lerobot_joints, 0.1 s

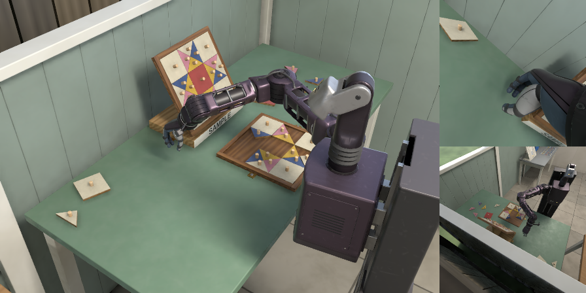R joints 91 47 -97 95 56 -69 71, 591 -208 92, -1 0 -100, 97 -25 -1, 22, tips 13 22 105, 20 57 106, 5 57 105, -8 34 56, -18 33 50. Torso joints 590. Base. Camera -9 779 1011, 32 -71 -63, -91 -41 1
{"j1.pos": 90.9, "j2.pos": 47.1, "j3.pos": -97.2, "j4.pos": 95.4, "j5.pos": 55.6, "j6.pos": -69.0, "j7.pos": 71.2, "grip.pos": 28, "thumb_x.pos": 12.6, "thumb_y.pos": 22.0, "thumb_z.pos": 104.8, "index_x.pos": 20.4, "index_y.pos": 56.8, "index_z.pos": 105.7, "middle_x.pos": 4.7, "middle_y.pos": 56.8, "middle_z.pos": 105.2, "ring_x.pos": -7.9, "ring_y.pos": 33.6, "ring_z.pos": 55.7, "little_x.pos": -17.8, "little_y.pos": 32.9, "little_z.pos": 49.9, "t1.pos": 590.2, "forward.pos": 0.0, "left.pos": 0.0, "turn_left.pos": 0.0}

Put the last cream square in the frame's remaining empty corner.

{"j1.pos": 90.1, "j2.pos": 42.5, "j3.pos": -96.3, "j4.pos": 82.6, "j5.pos": 58.0, "j6.pos": -64.4, "j7.pos": 63.5, "grip.pos": 28, "thumb_x.pos": 12.7, "thumb_y.pos": 22.0, "thumb_z.pos": 104.8, "index_x.pos": 20.4, "index_y.pos": 56.8, "index_z.pos": 105.8, "middle_x.pos": 4.8, "middle_y.pos": 56.7, "middle_z.pos": 105.2, "ring_x.pos": -8.0, "ring_y.pos": 34.2, "ring_z.pos": 55.4, "little_x.pos": -17.7, "little_y.pos": 33.0, "little_z.pos": 49.9, "t1.pos": 590.0, "forward.pos": 0.0, "left.pos": 0.0, "turn_left.pos": 0.0}
